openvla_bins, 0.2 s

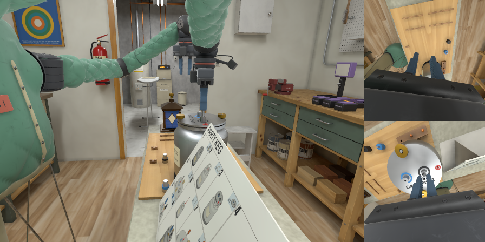R 70 -49 674, -1 96 27, -2 27 -96, 12. L 16 -238 997, -1 96 27, 96 9 -27, 30. Base. Camera 1189, 1 -96 -27

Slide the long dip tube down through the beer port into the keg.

128 138 131 128 128 128 0 128 128 128 128 128 128 69 128 128 128
